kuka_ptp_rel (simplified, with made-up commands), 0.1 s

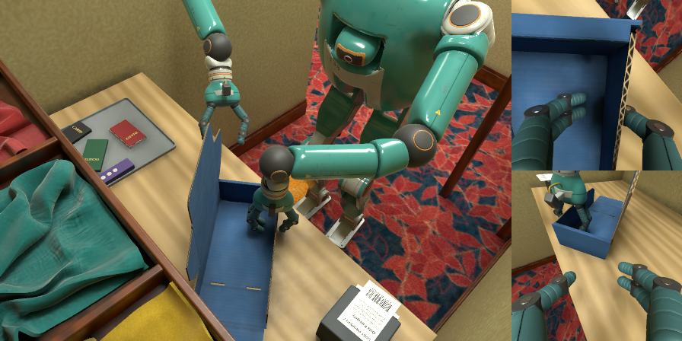R joints 89 73 -80 118 55 -28 115, 545 -91 872, 49 58 -65, 83 -54 14, 59, tips 0 -38 145, 12 38 146, -12 38 147. L joints 85 32 -49 62 63 -94 -14, 611 126 778, 0 1 -100, -58 82 1, 33, tips 0 28 145, 12 -23 145, -12 -22 145. Torso joints 417. Base. Camera 1060 456 1669, -48 -41 -77, -67 74 2

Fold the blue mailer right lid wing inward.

R: PTP_REL {A1 -3.54, A2 0.64, A3 3.13, A4 -0.89, A5 -2.31, A6 1.90, A7 4.94}
R: GRIP(59.1)
L: GRIP(39.2)
L: SET_middle({middle_x 0.0, middle_y -1.1, middle_z 1.4})
